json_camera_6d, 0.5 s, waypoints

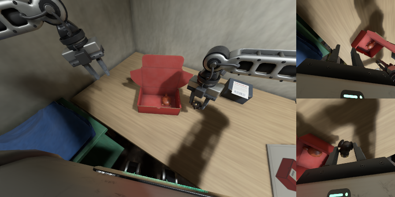R 224 23 451, 9 68 72, 71 47 -53, 45. L -188 -99 402, 22 57 79, 94 -34 -2, 35. Base. Head 10 52. Camera 479, 0 -62 -79
{"right": {"position": [0.224, 0.023, 0.451], "rotation": [0.703, -0.557, 0.443, 0.706, 0.470, -0.529], "gripper": 0.045}, "left": {"position": [-0.188, -0.099, 0.402], "rotation": [-0.262, -0.750, 0.607, 0.939, -0.342, -0.018], "gripper": 0.035}, "base": [0.000, 0.000, 0.000], "head": [0.180, 0.906]}

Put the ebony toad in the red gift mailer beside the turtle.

{"right": {"position": [0.069, -0.014, 0.477], "rotation": [0.582, -0.636, 0.506, 0.807, 0.376, -0.455], "gripper": 0.035}, "left": {"position": [-0.188, -0.098, 0.404], "rotation": [-0.262, -0.749, 0.608, 0.939, -0.343, -0.018], "gripper": 0.035}, "base": [0.000, 0.000, 0.000], "head": [0.180, 0.906]}
